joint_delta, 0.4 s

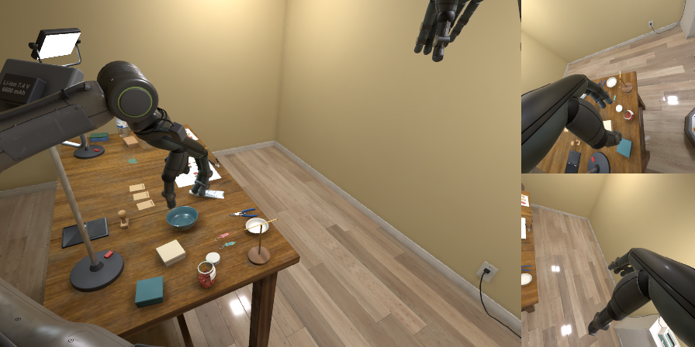R joints 123 9 32 14 -114 24, 709 16 694, 0 0 -100, 100 0 0, 114, tips 18 -13 147, 25 124 148, 5 125 149, -15 125 145, -33 123 122. L joints 30 104 121 107 -81 25, 448 458 393, -15 4 -99, -95 27 16, 62, tips 18 -16 148, 28 -96 149, 7 -95 149, -12 -48 79, -26 -47 71. Torso joints 792. Camera 21 190 747, 83 20 -52, 27 -96 6

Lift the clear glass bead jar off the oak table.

R500500501500499500500 L407361540321543521501i500500500m500500500r500500500l501500499
